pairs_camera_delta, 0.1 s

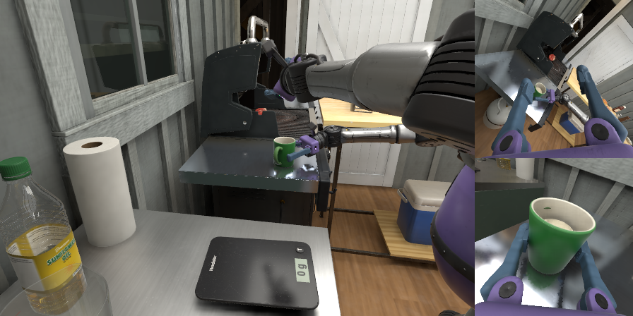R 177 -17 1058, -93 32 -21, -32 -36 88, 77. L 108 -198 707, -12 -27 96, 53 -83 -17, 76. Camera 436, -2 -92 -39

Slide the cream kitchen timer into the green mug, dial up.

R: position x=+0 y=+1 z=+0 rotation rx=+0.0 ry=+0.0 rz=-0.1 grip=+23 | L: position x=+0 y=+0 z=+0
